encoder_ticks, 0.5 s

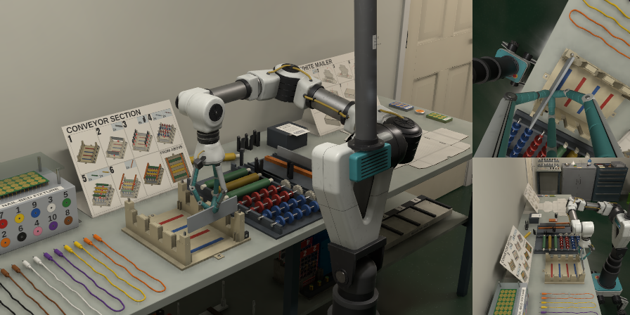R joints 109 -3 -89 89 -76 92 -87, 370 194 146, -2 -4 -100, 100 0 -2, 2, tips 0 -10 199, 6 4 199, -4 4 199. Torso joints 275. Base. Camera -959 1291 1033, 69 -61 -39, -66 -75 1
3286,2012,1032,3065,1184,3097,1053,2,0,-10,199,6,4,199,-4,4,199,275,0,0,2048

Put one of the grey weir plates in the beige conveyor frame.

3270,2017,1026,3071,1173,3080,1052,0,0,-3,198,0,0,197,2,-1,196,275,0,0,2048
